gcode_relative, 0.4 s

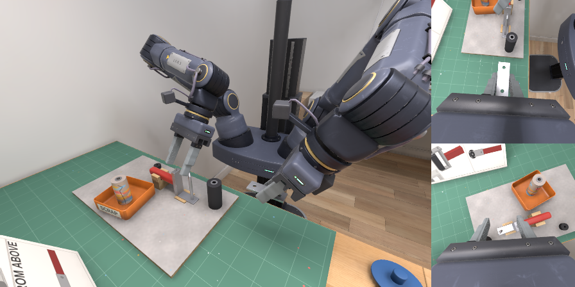R 515 -83 130, 51 -18 -84, -32 -95 0, 60. L 514 143 138, -4 -57 -82, -100 7 0, 25. Base. Camera 814 218 396, -76 -47 -45, -51 86 -4

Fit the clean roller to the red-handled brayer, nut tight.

T1 G91 G1 X-34.9 Y68.4 Z-1.9 A0.3 B0.7 C10.0 S60.0
T2 G91 G1 X0.0 Y0.3 Z-0.1 A0.0 B0.0 C0.0 S0.0
